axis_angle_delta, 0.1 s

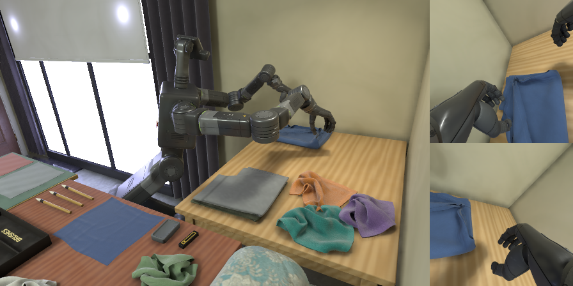R 662 -167 903, 10 1 -99, 98 14 11, 40, tips 15 19 124, 21 75 125, 4 74 125, -13 75 121, -28 77 109. L 611 90 938, 5 0 -100, -100 7 -5, 41, tips 15 -19 124, 21 -75 126, 4 -75 125, -12 -75 122, -27 -77 109. Base. Camera 59 -1344 1413, 9 91 -40, 99 -13 -7

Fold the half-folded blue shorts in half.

right position: -0.1 -0.1 0.0; rotation: 0.74 -0.67 0.09 0.1; gripper: 4.0; thumb: 0.0 -0.1 0.0; index: 0.0 0.0 0.0; middle: 0.0 0.0 0.0; ring: 0.0 0.0 0.0; little: 0.0 0.0 0.0
left position: -0.5 -1.9 0.0; rotation: -0.03 -0.08 -1.00 2.3; gripper: 4.1; thumb: 0.0 0.1 0.0; index: 0.0 0.0 0.0; middle: 0.0 -0.1 0.0; little: 0.0 0.0 0.0
base: 0.6 -0.3 1.7
